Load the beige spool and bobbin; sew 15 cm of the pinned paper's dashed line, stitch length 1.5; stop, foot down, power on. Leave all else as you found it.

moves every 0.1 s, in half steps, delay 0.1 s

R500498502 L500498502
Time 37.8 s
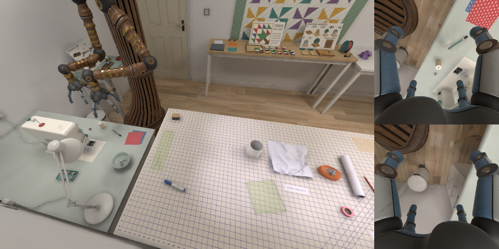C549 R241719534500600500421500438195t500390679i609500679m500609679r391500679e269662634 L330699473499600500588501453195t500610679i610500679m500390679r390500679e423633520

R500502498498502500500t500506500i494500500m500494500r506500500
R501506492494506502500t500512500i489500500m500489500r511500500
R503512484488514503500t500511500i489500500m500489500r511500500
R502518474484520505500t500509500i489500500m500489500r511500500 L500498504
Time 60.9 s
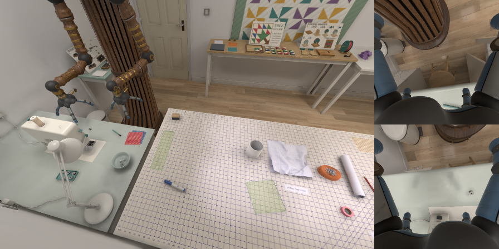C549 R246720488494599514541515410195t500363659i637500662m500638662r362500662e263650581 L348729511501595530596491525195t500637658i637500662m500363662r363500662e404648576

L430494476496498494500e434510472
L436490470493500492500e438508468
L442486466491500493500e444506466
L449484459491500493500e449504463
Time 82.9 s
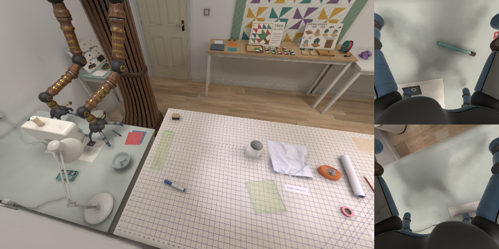C549 R219744477500600500523500403195t500363659i637500662m500638661r362500662e255649572 L321746442514599507587485546195t500637658i637500662m500362662r363500662e362640521

L533452512500504500500
L544434505500510502500
L553424489500516502500
L558420470500522502500
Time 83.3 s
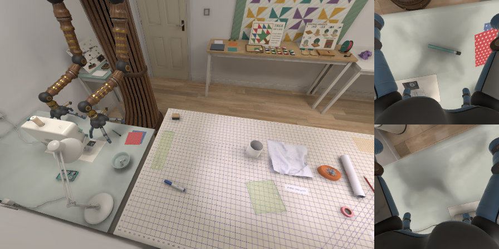C549 R219744477500600500523500403195t500363659i637500662m500638661r362500662e255649572 L328734443513599506590486541195t500637659i637500662m500362662r363500662e367644529

L560418460500526502500
L559416458498526502500
L555414458498526502500
L549414457500526502500
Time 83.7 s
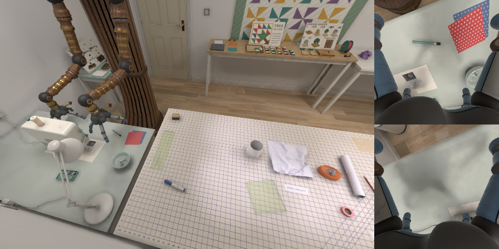C549 R219744477500600500523500403195t500363659i637500662m500638661r362500662e255649572 L341716434511599502597489523195t500637659i637500662m500362662r363500662e372645530

L531412450500522502500
L508410443500516502500
L492416442500512502500
L485430447500510500500
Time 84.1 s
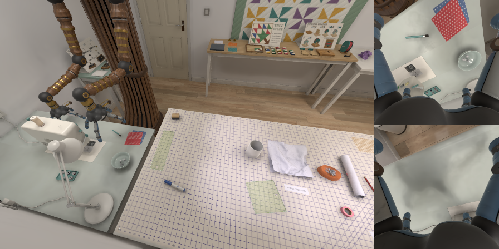C549 R220744477500600500523500403195t500363659i637500662m500638661r362500662e255649572 L346697423509600500599491508195t500637659i637500662m500362662r363500662e373642522

L477462459500506500500
L474494474
L485516489
L496524498
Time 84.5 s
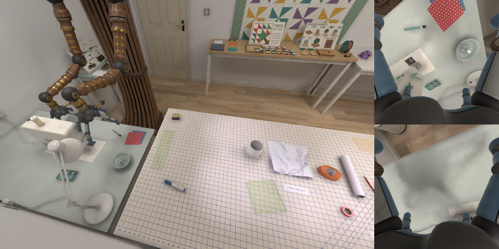C549 R220744477500600500523500403195t500363659i637500662m500638661r362500662e255649572 L341692414509600501600491504195t500637659i637500662m500362662r363500662e370637512

L500530502
L502530504
L502528502
L502526502
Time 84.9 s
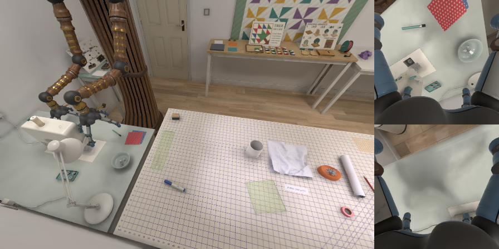C549 R220744477500600500523500403195t500363659i637500662m500638661r362500662e255649572 L341698414508600500600492505195t500637659i637500662m500362661r363500662e370637512

L500516502
hold
hold
R500498496 L502486504
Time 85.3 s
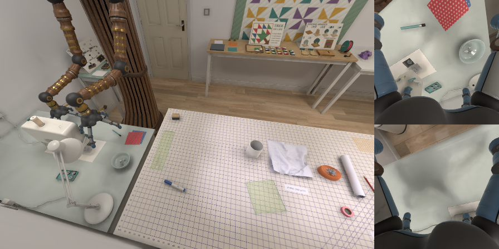C549 R220744477500600500523500403195t500363659i637500662m500638661r362500662e255649572 L340701414507600500600493505195t500637659i637500662m500362661r363500662e370637513

R497498488 L502470504
R497498484 L502456504m501500500
R497498484 L507450508
R497498486 L526452522m501501500
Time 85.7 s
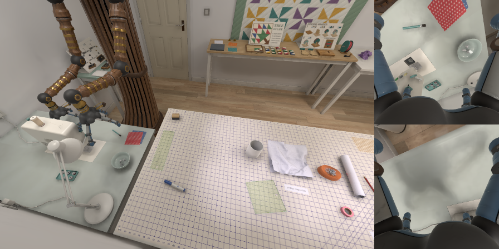C549 R219744474500600500523500403195t500363659i637500662m500638661r362500662e254648570 L341694415508600500600493505195t500637659i637500662m500361661r363500662e371637513

R499498488 L547458541
R499496492 L564458558
R500494498m499503498 L568456564500498500500m500498499
R503492512 L555464549498484500500
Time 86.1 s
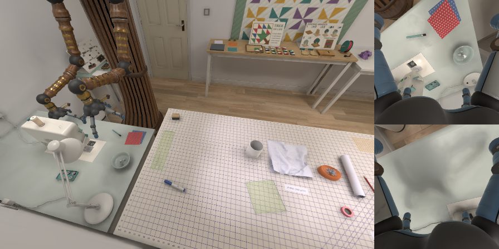C549 R218744472500600500523500403195t500363659i637500662m501636663r362500662e252648568 L351684424508600499600492505195t500637659i637500662m500364663r363500662e374641520

R504484526m499504498 L536474530494470500500
R502466536496502500500m500502499 L519482519490464501500
R502444536494502498500m500499500 L515486515488460501500
R499420522492500499500 L515486515486458501500
